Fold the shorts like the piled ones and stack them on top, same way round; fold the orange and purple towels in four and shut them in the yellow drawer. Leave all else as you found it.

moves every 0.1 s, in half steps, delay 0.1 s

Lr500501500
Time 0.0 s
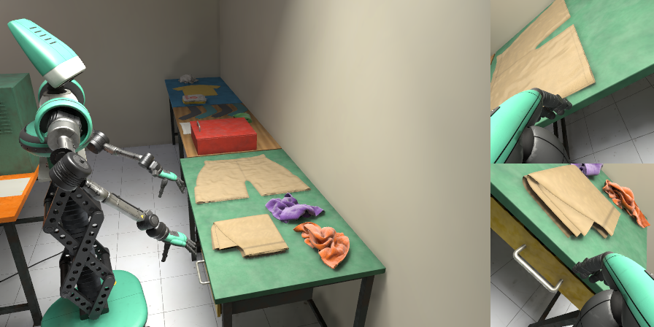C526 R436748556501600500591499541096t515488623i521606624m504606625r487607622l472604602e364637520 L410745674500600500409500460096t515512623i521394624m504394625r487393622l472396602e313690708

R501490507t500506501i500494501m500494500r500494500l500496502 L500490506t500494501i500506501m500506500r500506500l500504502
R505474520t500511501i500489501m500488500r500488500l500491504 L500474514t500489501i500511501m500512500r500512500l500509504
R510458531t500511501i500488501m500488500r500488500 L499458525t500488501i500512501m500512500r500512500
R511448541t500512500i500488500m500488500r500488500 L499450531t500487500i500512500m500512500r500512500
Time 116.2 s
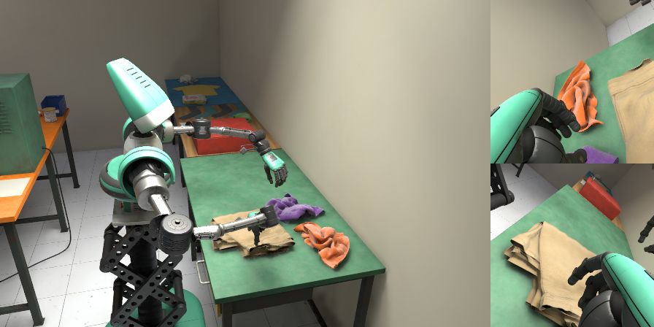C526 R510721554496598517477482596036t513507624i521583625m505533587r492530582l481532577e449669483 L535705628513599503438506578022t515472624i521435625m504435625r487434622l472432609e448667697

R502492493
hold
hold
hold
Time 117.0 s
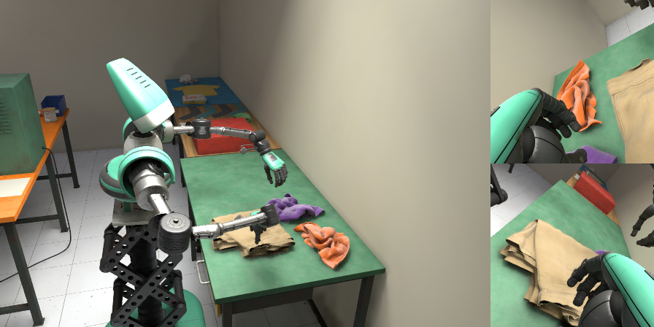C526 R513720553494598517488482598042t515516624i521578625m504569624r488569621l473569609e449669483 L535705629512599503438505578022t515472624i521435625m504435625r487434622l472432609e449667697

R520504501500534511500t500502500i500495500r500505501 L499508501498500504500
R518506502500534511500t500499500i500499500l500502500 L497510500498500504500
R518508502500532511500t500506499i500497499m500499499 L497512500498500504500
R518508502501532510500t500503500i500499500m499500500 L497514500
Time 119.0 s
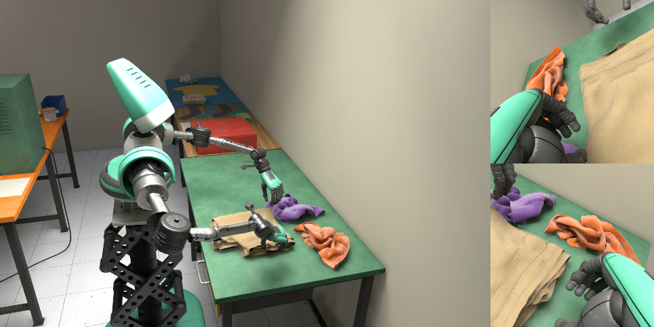C526 R527735559485593535590498544038t515521624i521573625m504573625r488574622l472576609e447668482 L530730629500600499438500578022t515472624i521435625m504435625r487434622l472432609e447677696

R499534523504528504500 L492554500
R496534523504526504500 L492554500
R498526518504520504500 L492544500
R498518513503514503500 L494530500
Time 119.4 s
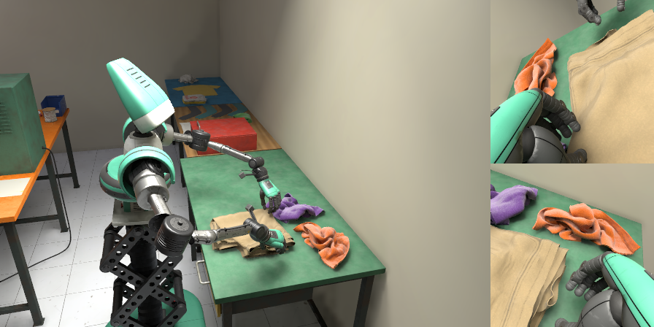C526 R527742563489591540596500527038t515521624i521573625m504573625r488574622l472576609e449672484 L528742629500600499438500578022t515472624i521435625m504435625r487434622l472432609e445682695

R500510506501508501500 L497514500
hold
R500498500
hold
hold
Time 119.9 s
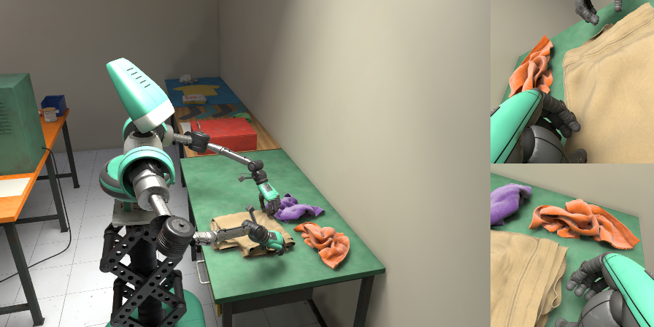C526 R527743564490591541597500523038t515521624i521573625m504573625r488574622l472576609e449672484 L528744629500600499438500578022t515472624i521435625m504435625r487434622l472432609e445683695

hold
L500500500
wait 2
R500502503
R497506506
R495510510
R495512513
R497512514
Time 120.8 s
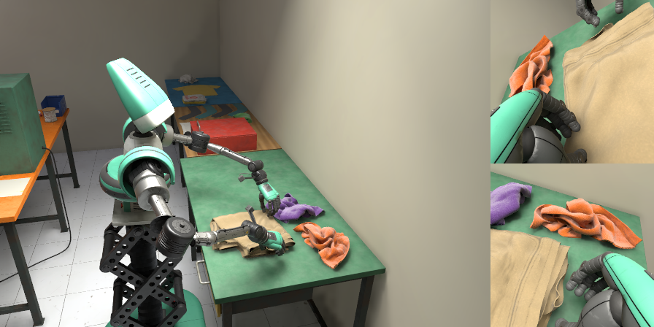C526 R527744566490591541597500523038t515521624i521573625m504573625r488574622l472576609e450674485 L528744629500600499438500578022t515472624i521435625m504435625r487434622l472432609e445683695

R495512513
R495512513
R495512513
R497508508
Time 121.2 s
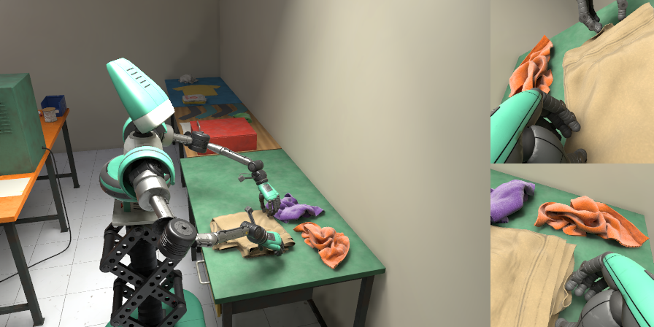C526 R526747569490591541597500523038t515521624i521573625m504573625r488574622l472576609e450676486 L528744629500600499438500578022t515472624i521435625m504435625r487434622l472432609e445683695

R498506507
hold
hold
hold
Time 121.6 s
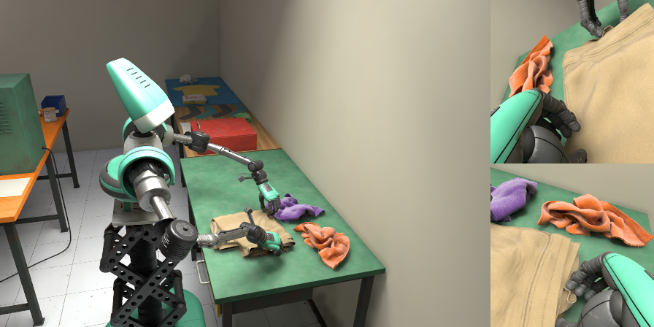C526 R526748570490591541597500523038t515521624i521573625m504573625r488574622l472576609e451677486 L528744629500600499438500578022t515472624i521435625m504435625r487434622l472432609e445683695

Rt500504500i500495500m500496500r500495500l500494500
hold
Rt500504500i500495500m500496500r500494500
Rt500504500i500495500m500496500r500494500l500495500
Ri500495500m500496500r500494500l500495500
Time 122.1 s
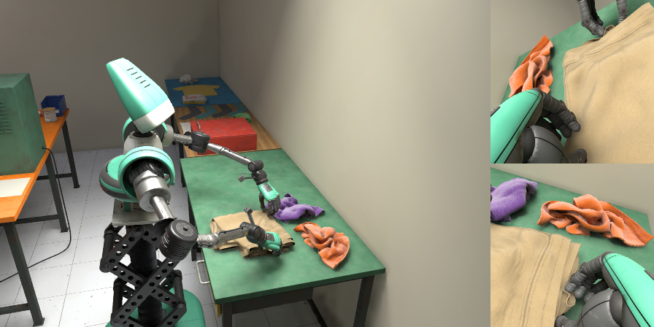C526 R526748570490591541597500523029t515525624i521568625m504569625r488568622l472570609e451677486 L528744629500600499438500578022t515472624i521435625m504435625r487434622l472432609e445683695

Rt500504500i500494500m500496500r500494500l500495500
Rt500504500i500494500m500496500r500494500l501495500
Rt500504500i500494500m500495500r500494500l501495500
Rt500504500i500493499r500494500l500495500
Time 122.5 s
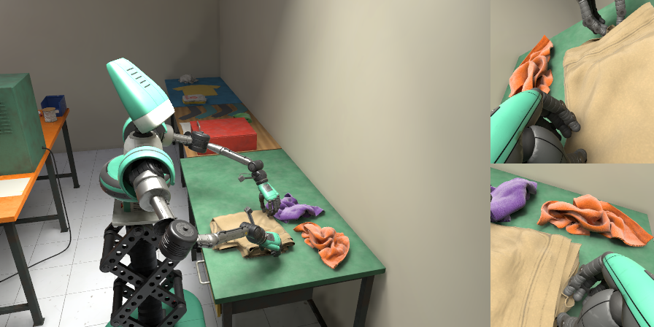C526 R526748570490591541597500523020t515529624i521562626m504564625r488560622l472563609e451677486 L528744629500600499438500578022t515472624i521435625m504435625r487434622l472432609e445683695

Rt500504500i500493499m500495500r500494500l500495500
Rt500505500i500493500m500495500r500494500l500495500
Rt500505500i500495500m500495500r500494500l500495500
Rt500505500i500494500m500495500r500494500l500495500
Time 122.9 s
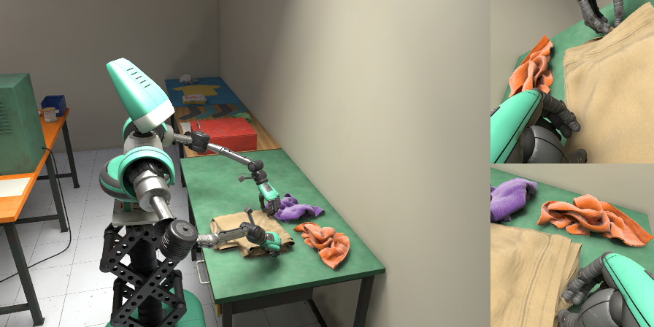C526 R526748570490591541597500523009t515533625i521556626m504559625r488553622l472557609e451677486 L528744629500600499438500578022t515472624i521435625m504435625r487434622l472432609e445683695

Rt500505500i500493499m500495500r500495499l500495500
Rt500506500i500492498m500495500l500495500
Rt500507500m500495500l500496500
Rt500508499m500494499r500499500
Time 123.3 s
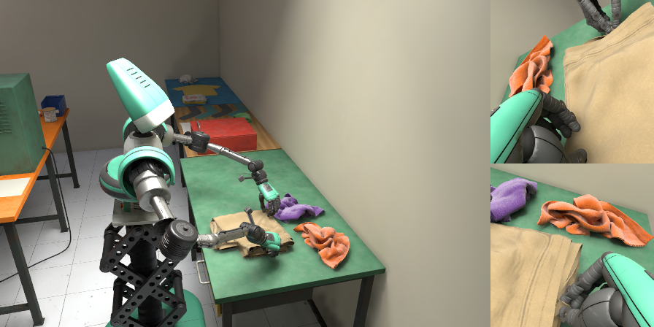C526 R526748570490591541597500523002t515536625i521552626m504553626r488547621l472551609e451677486 L528744629500600499438500578022t515472624i521435625m504435625r487434622l472432609e445683695

Rt500504499i500497499m500494500
Rt501513496i499492497m500498499
Rt502526490i498484494m500496497
Rt504538481i497478490m501493495
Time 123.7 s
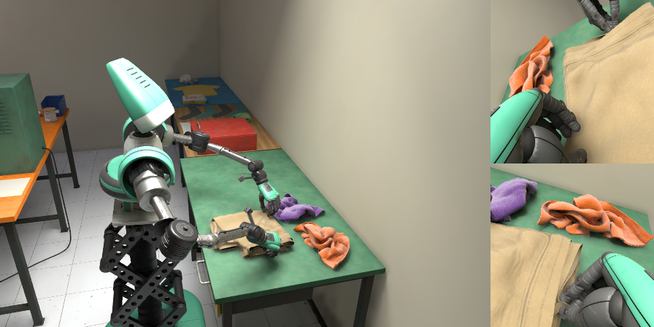C526 R526748570490591541597500523000t514540625i522553626m504548624r488547621l472549609e451677486 L528744629500600499438500578022t515472624i521435625m504435625r487434622l472432609e445683695

Rt506539479i496476488m501493495
hold
R497500500t507533481
hold
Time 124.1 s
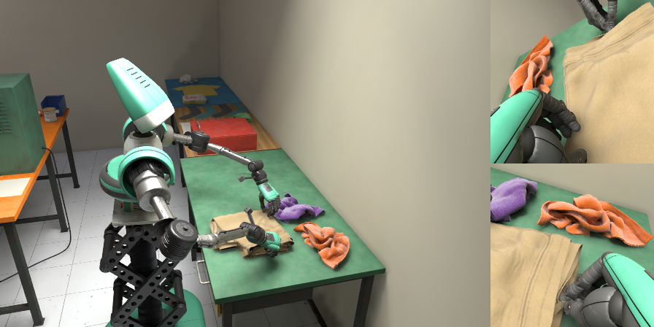C526 R526748570490591541597500523000t513546623i523552626m504549624r488547621l472549609e451677486 L528744629500600499438500578022t515472624i521435625m504435625r487434622l472432609e445683695

hold
R497498500
hold
R497500500
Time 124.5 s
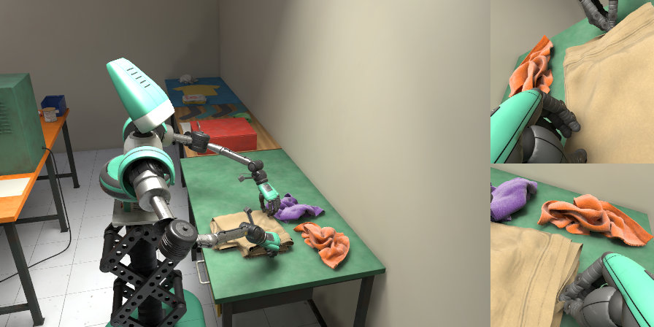C526 R525748570490591541597500523000t513546623i523552626m504549624r488547621l472549609e450677486 L528744629500600499438500578022t515472624i521435625m504435625r487434622l472432609e445683695

R497500500
hold
R497500500
hold
hold
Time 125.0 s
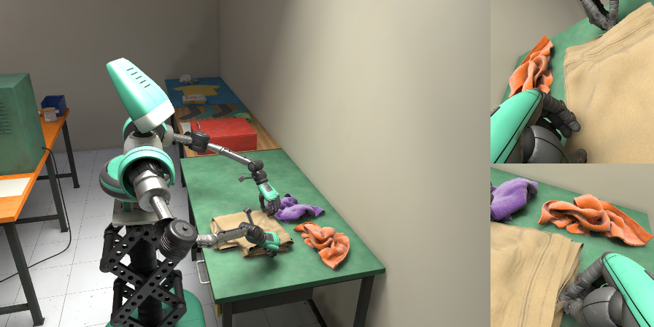C526 R525748570490591541597500523000t513546623i523552626m504549624r488547621l472549609e450677486 L528744629500600499438500578022t515472624i521435625m504435625r487434622l472432609e445683695

R499498499
R496498498
hold
hold
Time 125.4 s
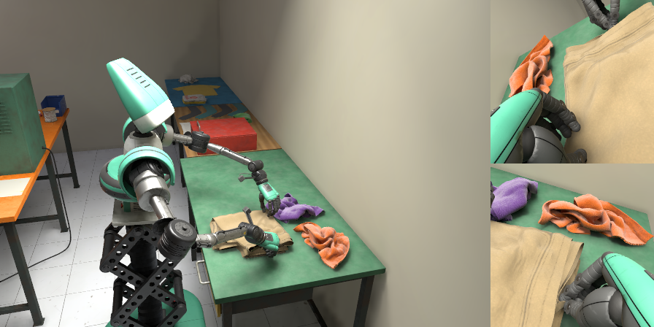C526 R524748569490591541597500523000t513546623i523552626m504549624r488547621l472549609e450676486 L528744629500600499438500578022t515472624i521435625m504435625r487434622l472432609e445683695

hold
hold
R500500500
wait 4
R494500497
R492502494
R488502493
R483502491t506532482
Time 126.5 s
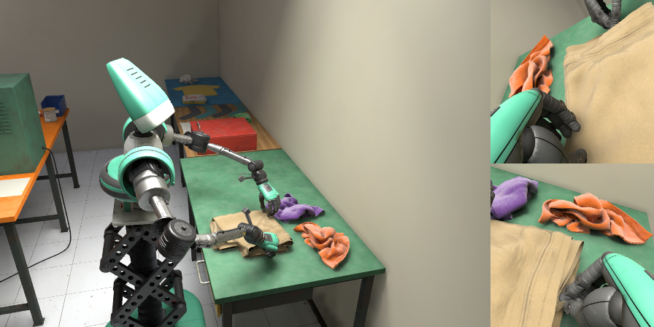C526 R523748568490591541597500523000t513546623i523552626m504549624r488547621l472549609e449675485 L528744629500600499438500578022t515472624i521435625m504435625r487434622l472432609e445683695

R482500490
R482502490
R482502492
R482500492
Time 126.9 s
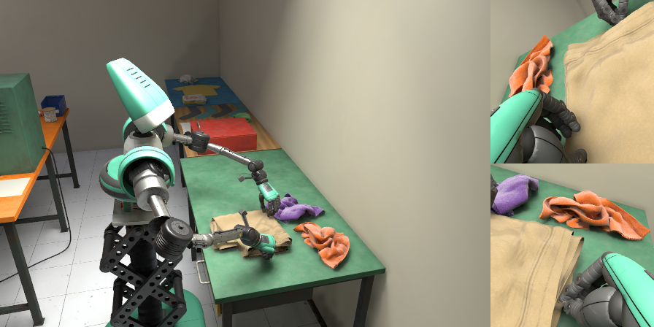C526 R520749566490591541597500523000t513546623i523552626m504549624r488547621l472549609e447673483 L528744629500600499438500578022t515472624i521435625m504435625r487434622l472432609e445683695

R482500492
R482500492
R482500492
R482500492
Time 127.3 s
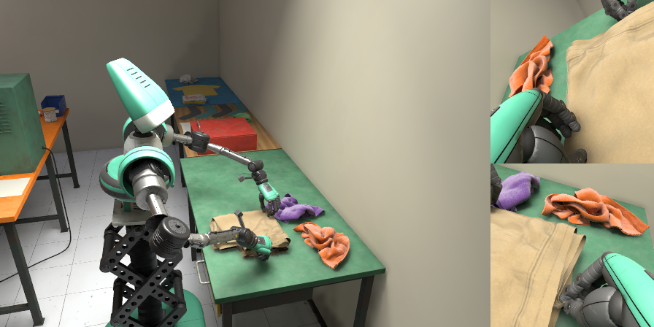C526 R516749565490591541597500523000t513546623i523552626m504549624r488547621l472549609e444671481 L528744629500600499438500578022t515472624i521435625m504435625r487434622l472432609e445683695

R482500492
R482500492
R486500494
R490500495
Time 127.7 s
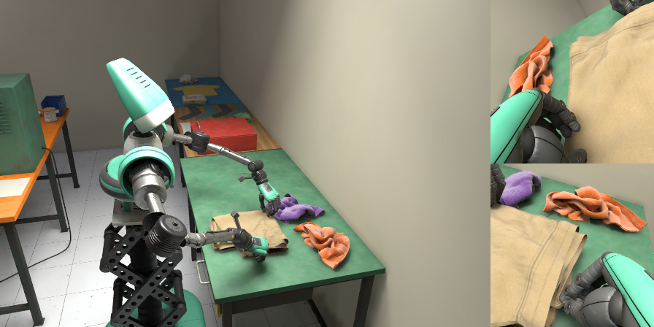C526 R512749563490591541597500523000t513546623i523552626m504549624r488547621l472549609e443668480 L528744629500600499438500578022t515472624i521435625m504435625r487434622l472432609e445683694

R493500498
hold
Lt501500501
hold
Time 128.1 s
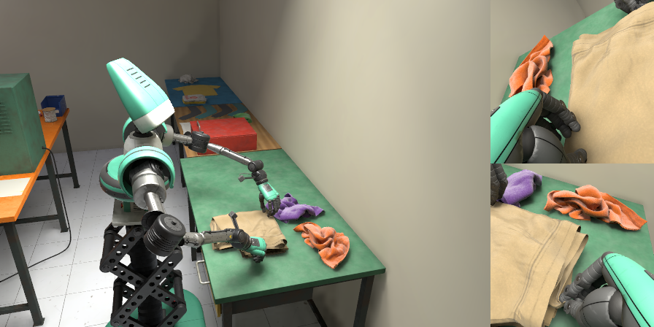C526 R511749563490591541597500523000t513546623i523552626m504549624r488547621l472549609e442668480 L528744629500600499438500578022t515471625i521435625m504435625r487434622l472432609e445683694

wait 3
Lt499500500
hold
hold
R497498497t506530483i496478490m500492496r500501500 L500496500
R496498496t504517491i497488494m500500498r499507501l499506501 L500490500
R496500496t502493500i499505499m500507500r499516501l499515501 L500482500
R497500497t502480502i499514500m500518502r499519500l500517500 L500478500
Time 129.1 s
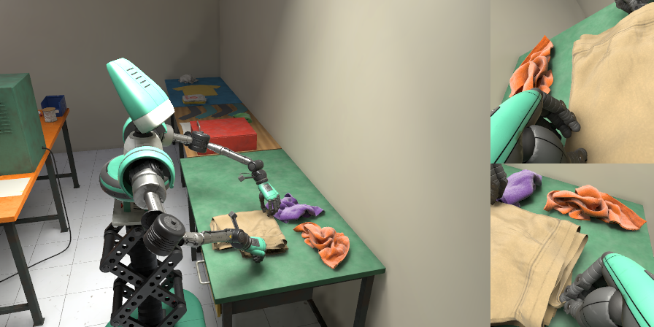C526 R511749562490591541597500523000t513546623i522553626m504551624r487551622l471552610e442667480 L528742629500600499438500578022t515471625i521435625m504435625r487434622l472432609e445683695

R499498496t503478502i499518500m500514501r501514500 L501470501
R500496492t502482501i499514499m500510501l501506499 L503462500
R503492483t500494500i500504499l501504500 L506452500e508474506
R505486473t499500500l501503500 L510444502
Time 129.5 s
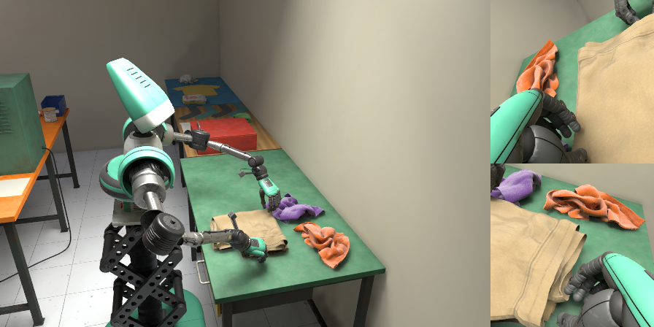C526 R511749561490591541597500523028t515525624i521570625m504566625r488567622l472567609e441665479 L528735629500600499438501578022t515471625i521435625m504435625r487434622l472432609e446679696

R512474464t500502500m500501500 L511436503
R517466459 L511436503
R512476472 L507458502
hold
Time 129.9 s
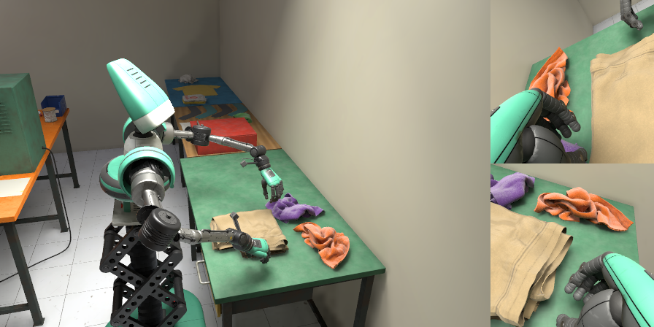C526 R513743553490591541597500523027t515526624i521568625m504567625r488567622l473570609e439660478 L531722630500600499438501578022t515471625i521435625m504435625r487434622l472432609e448674696

R501500499
hold
hold
R511478498496500498500t500497500i500503500m500504500r500504500l500504500 L503488500500496500500t500502500i500498500m500498500r500498500l500498500
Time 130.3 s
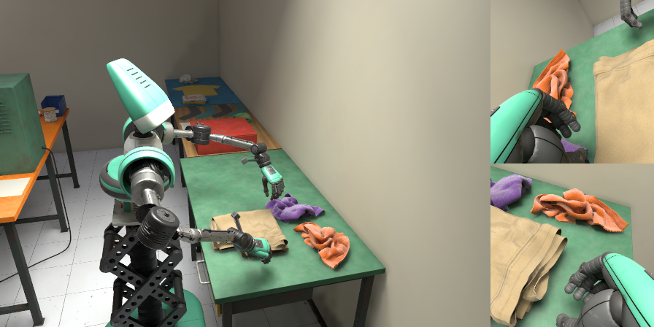C526 R514743553490591541597500524027t515526624i521568625m504567625r488567622l473570609e439660478 L531722630500600499438500578022t515471625i521435625m504435625r487434622l472432609e448674696

R526456495489500497500t500491500i500509500m500509500r500510500l500509500 L508476500500494500500t500508500i500493500m500493500r500492500l500492500
R540440496483500497500t500489500i500511500m500511500r500511500l500511500 L516466502500492500500t500513500i500487500m500487500r500487500l501488500
R551434496482500495500t500491500r500509499 L518462502500490500500t500512500m500488500l501489500
R557432499479500495500 L520458503500488500500i500493500r500493500l500493500
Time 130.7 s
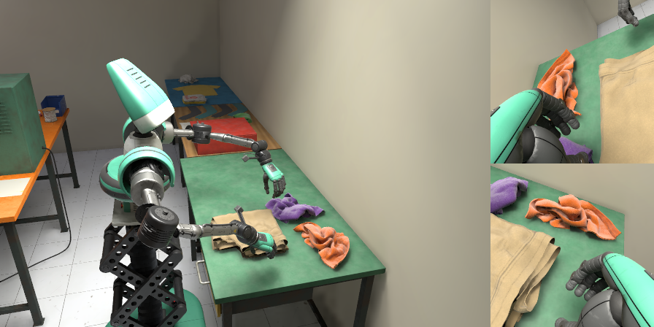C526 R520734552492594533597500523045t515517624i521577625m504577626r488577622l473580610e440660478 L533717630500600499434500575040t515480625i521425625m504425625r487424622l472423609e449671695

R561436503479500495500 L521460505500488500500
R562444510482500495500 L523464504500486500500
R565450513482498495500 L524466502500484500500
R569456518482498495500e561536539 L524468502500482500500
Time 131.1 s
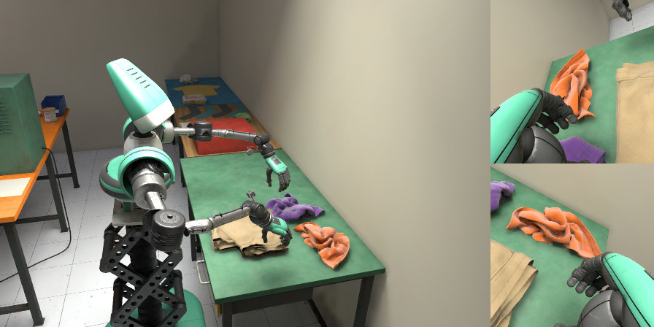C526 R533721552495598519597500523050t515514624i521579625m504579626r488580621l473581609e449667483 L538709630500600499427500568049t515485625i521421625m504420625r487420622l472418609e451667693

R574458521482500495500e565532546 L525468504501482499500
R577462526482500495500e572528556 L524470502501482499500
R577468529482500495500 L524472502500482500500e512474486
R563478526487500495500 L521480502500484500500
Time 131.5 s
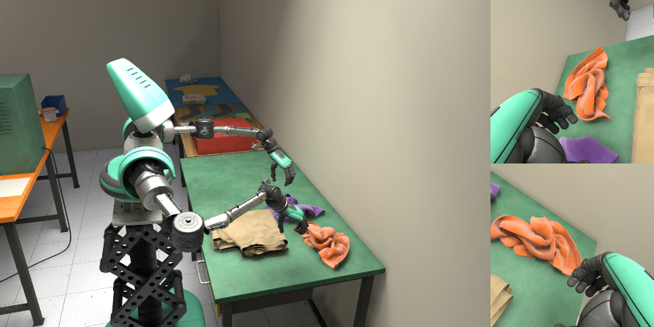C526 R550712556498600506597501524050t515514624i521579625m504579626r488580621l473581609e464673494 L543702631500600500418500558050t515485625i521421625m504420625r487420622l472418609e454663690

R545486518490500495500 L516484502500490500500
R522494509 L506494500
L501496499500498500500
hold
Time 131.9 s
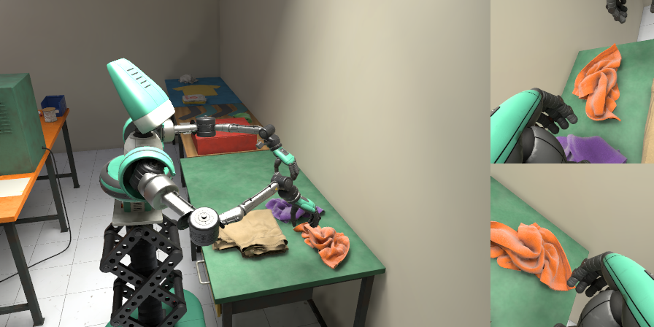C526 R558710559499600500597501523050t515514624i521579625m504579626r488580621l473581609e469674500 L546700631499600499415500553050t515485625i521421625m504420625r487420622l472418609e455661689

hold
R500502500 L500502500
R500514500e500528506 L500514500e502540496
R500530500e502562511 L500532500e505584490
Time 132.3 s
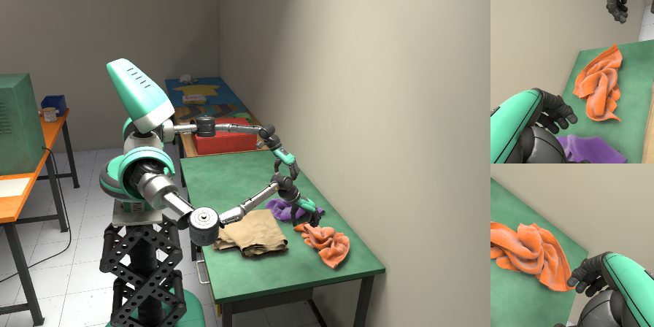C526 R558710559500600500597500523050t515514624i521579625m504579626r488580621l473581609e469676500 L546700631500600500415500552050t515485625i521421625m504420625r487420622l472418609e455664688

R501548501e504582513 L500548500e507604488
R503550500e504584513 L501550501e507602488
R500542500e504578513 L500542500e508592485
R497526500e505570511 L499528501e509578486
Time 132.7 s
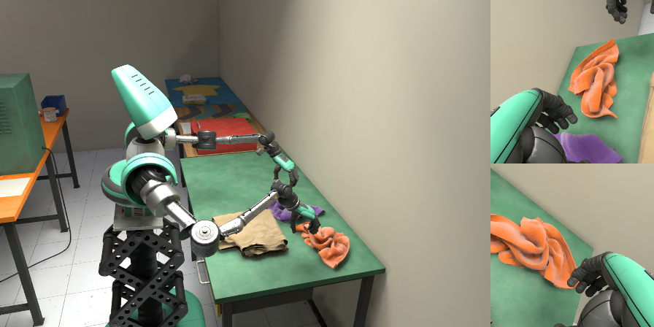C526 R558720559500600500597500523050t515514624i521579625m504579626r488580621l473581609e469694503 L546710631499600499415500552050t515485625i521421625m504420625r487420622l472418609e456686686

Re504548513 L497508500e506554483
L497498500e503524486
R500492500
hold
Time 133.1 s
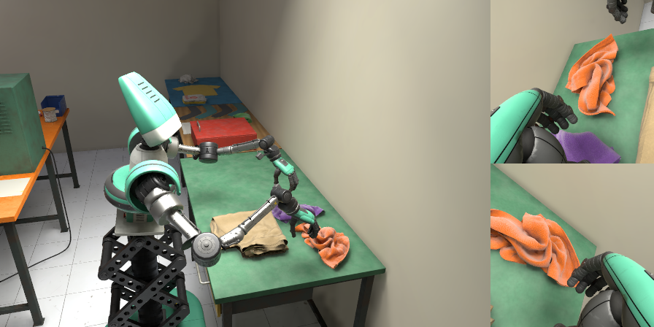C526 R558722559500600500597500523050t515514624i521579625m504579626r488580621l473581609e470700504 L546712631500600499415500552050t515485625i521421625m504420625r487420622l472418609e457693683

hold
R517506498500508497500t500503500i500499500m500498500r500499500
R537510493499516493500t500504500m500499500r500497500l500497500
R551514490499524490500t501511499i500495500m500497499 L500500500
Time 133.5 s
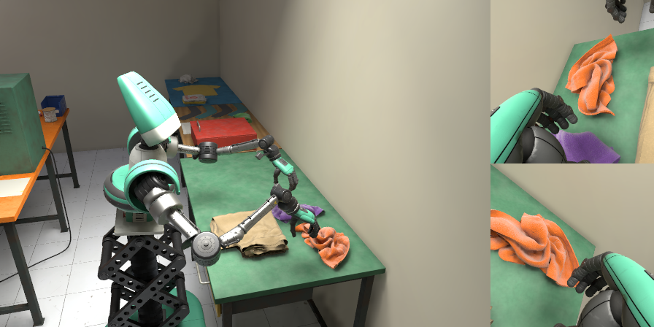C526 R560723559501600500598499519048t515516624i521579625m504578626r488580621l473581609e471700506 L546712631500600499415500552050t515485625i521421625m504420625r487420622l472418609e457693683

R558518489500528489500t500501500i500500501m500499500
R561522489499530487500t500507499i500496500m500497499
R561526486498530486500t499496500i500500501m500499500
R557530488499532484500i500499500
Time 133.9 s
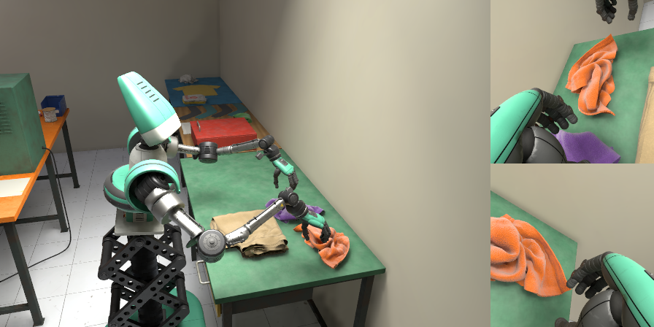C526 R575728556510599498599490497038t515522624i521575625m504576625r488577621l473579609e475702514 L546712631500600499415500552050t515485625i521421625m504420625r487420622l472418609e457693683

R556530489500532486500m500501501
R554534488499530487500
R553536489499526487500
R550540489499518490500
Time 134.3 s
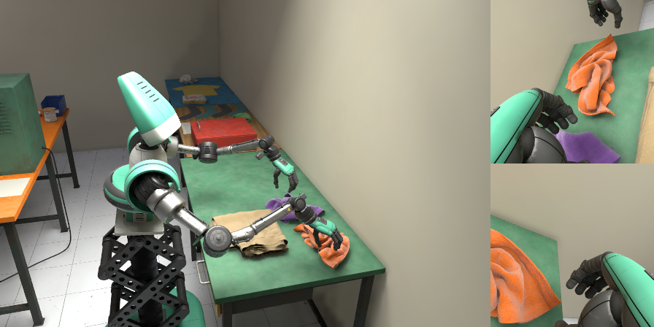C526 R587735553518598495595481475043t515518624i521576626m504577626r488577621l473579609e479704523 L546712631500600499415500552050t515485625i521421625m504420625r487420622l472418609e457693683

R546544487
R534536490
R523526492
R513514496
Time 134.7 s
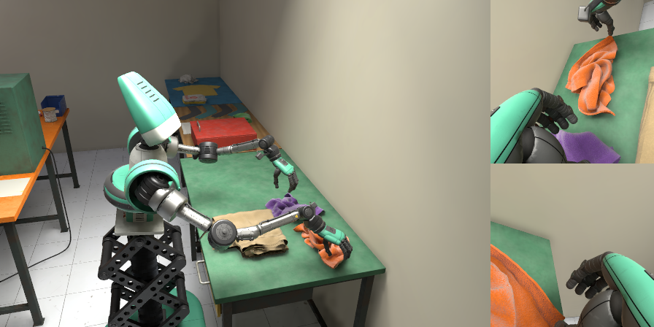C526 R594742551520598494594480472043t515518624i521576626m504577626r488577621l473579609e482702530 L546712631500600499415500552050t515485625i521421625m504420625r487420622l472418609e457693683

R503504497500500500500
hold
hold
R499508501
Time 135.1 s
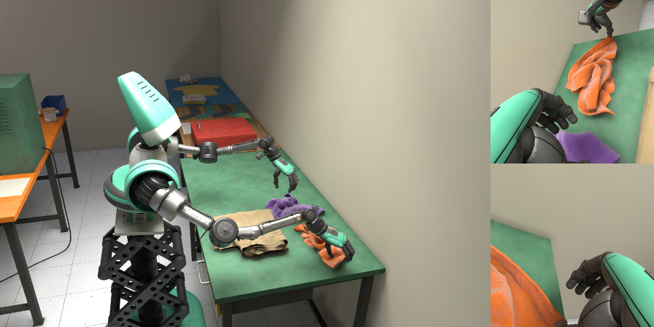C526 R595743551520598494594480472043t515518624i521576626m504577626r488577621l473579609e482702531 L546712631500600499415500552050t515485625i521421625m504420625r487420622l472418609e457693683

R499514501
R499520501
R500522500
R500526500
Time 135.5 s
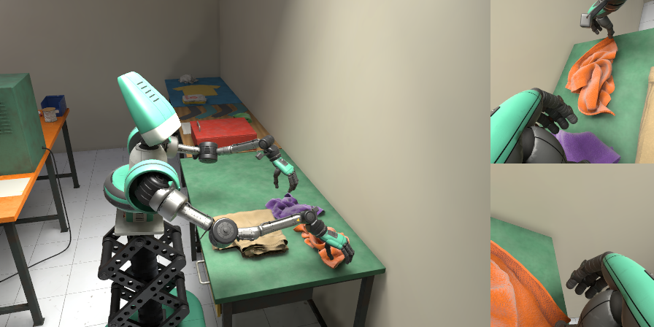C526 R595746551520598494594479472043t515518624i521576626m504577626r488577621l473579609e482703532 L546712631500600499415500552050t515485625i521421625m504420625r487420622l472418609e457693683

R499526501
R497526500
R499522499
R500518500
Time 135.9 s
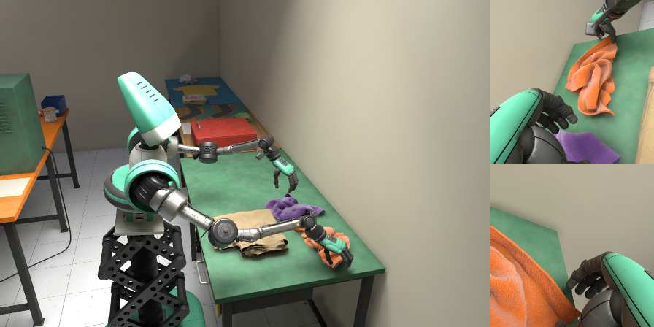C526 R595752551520598494594480473043t515518624i521576626m504577626r488577621l473579609e481705533 L546712631500600499415500552050t515485625i521421625m504420625r487420622l472418609e457693683

R499514501
hold
Rt501499501
hold
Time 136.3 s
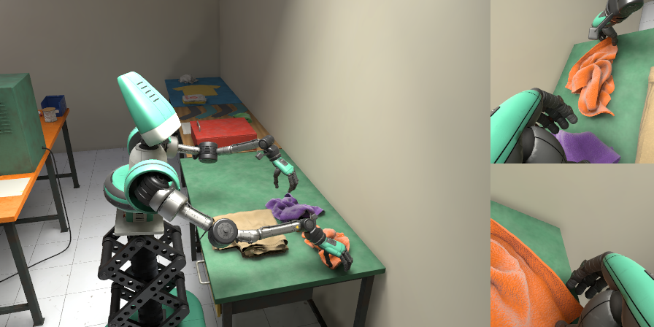C526 R595754551520598494594479472043t514519624i521576626m504577626r488577621l473579609e481705533 L546712631500600499415500552050t515485625i521421625m504420625r487420622l472418609e457693683

Rt501498501
hold
Rt501502500i500497500m500496500r500498500l500498500
R500504500t501505500i500494500m500494500r500496500l500496500
R500506500r500495500
Rt501504500i500494500m500494500r500496500l500496500
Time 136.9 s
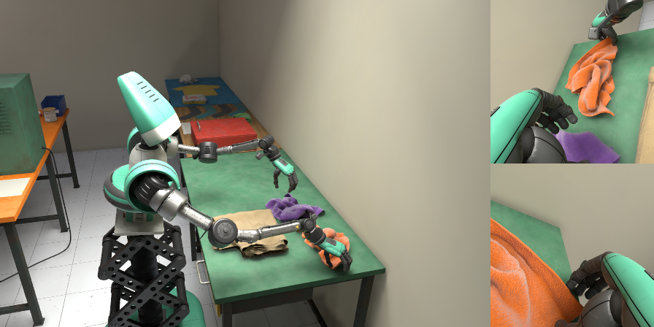C526 R595754551520598494594480473036t515521624i521572626m504572626r488575621l472576609e481705534 L546712631500600499415500552050t515485625i521421625m504420625r487420622l472418609e457693683

Rt500504500i500494500m500494500r500496500l500496500
Rt500504500i500494500m500494500r500496500l500496500
R499504499t500504500i500494500m500494500r500496500l500495500
Rt500504500i500494500m500494500r500496500l500495500
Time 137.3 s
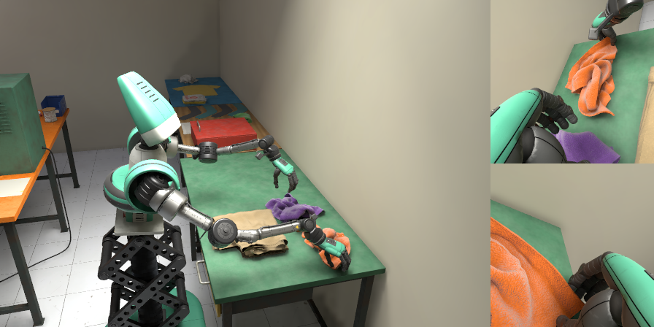C526 R595754552520598494594480473023t515526624i521564626m504564626r488569621l472570609e481705533 L546712631500600499415500552050t515485625i521421625m504420625r487420622l472418609e457693683

Rt500504500i500494500m500494500r500496500l500495500
Rt500504500i500494499m500494499r500496500l500494500
Rt500504500i500494499m500494499r500496500l500494500
Rt500504500i500494500m500494500r500496500l500494500
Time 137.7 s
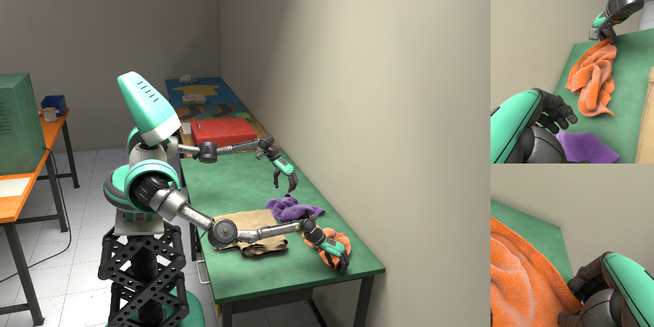C526 R595754551520598494594480472012t515530624i521558625m504558625r488565621l472564610e481705533 L546712631500600499415500552050t515485625i521421625m504420625r487420622l472418609e457693683

Rt500504500m500495500r500496500l500494500
Rt500504500i500495500m500495500r500496500l500494500
R499502501t500504500i500494499m500494500r500496500l500494500
Rt500505500i500494499r500496500l501494500
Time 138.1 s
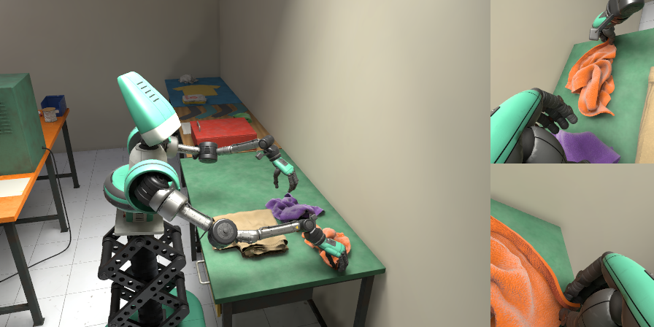C526 R595755551520598494594480472003t515534625i521553626m504552626r488560621l472557610e481705533 L546712631500600499415500552050t515485625i521421625m504420625r487420622l472418609e457693683

Rt500506500m500495500r500496500l501494500
Ri500498499r500496500l501495500
Rt501517494i499490496m501493496r500491500
Rt503531487i497482492m502489494r500491500
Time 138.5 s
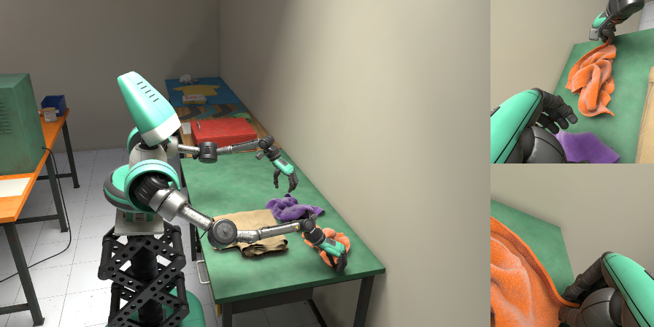C526 R595754551520598494594479472002t515535626i522552626m503550628r488555621l473550610e481705533 L546712631500600499415500552050t515485625i521421625m504420625r487420622l472418609e457693683

Rt505540480i496476489m502486492
R500502500t504539480
Ri494477489
hold
